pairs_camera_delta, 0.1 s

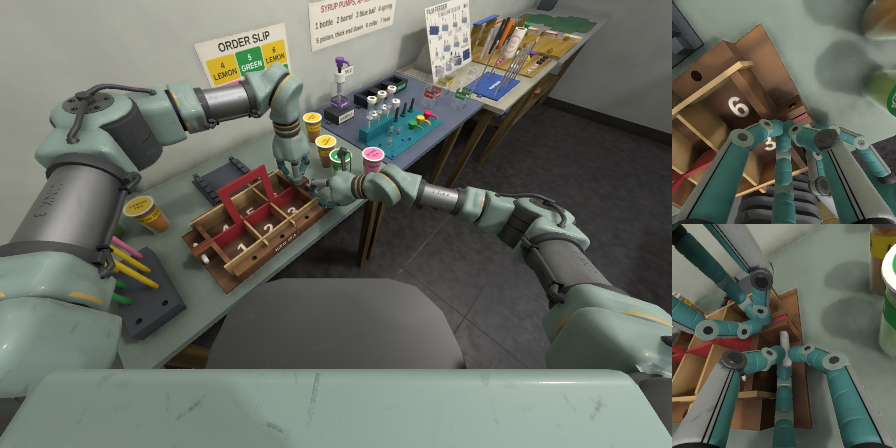R -63 -99 656, -78 -5 63, 59 27 76, 6, tips 0 -7 143, 8 9 145, -11 7 146. L -112 -129 641, 0 58 82, 69 -59 42, 0, tips 0 6 147, 6 -4 147, -6 -4 147. Base. Head 0 54. Camera 512, 0 -59 -81

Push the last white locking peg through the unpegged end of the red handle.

R: position x=-12 y=-8 z=+7 rotation rx=+0.1 ry=+0.0 rz=+0.0 grip=+2 thumb thumb_x=+0 thumb_y=+14 thumb_z=-7 index index_x=-20 index_y=-16 index_z=-15 middle middle_x=+24 middle_y=-14 middle_z=-16 | L: position x=+1 y=+7 z=+6 rotation rx=-0.7 ry=+0.3 rz=+0.0 thumb thumb_x=+0 thumb_y=-7 thumb_z=-3 index index_x=-10 index_y=+6 index_z=-5 middle middle_x=+8 middle_y=+5 middle_z=-4 | base forward=+0 left=+0 turn_left=+0.0
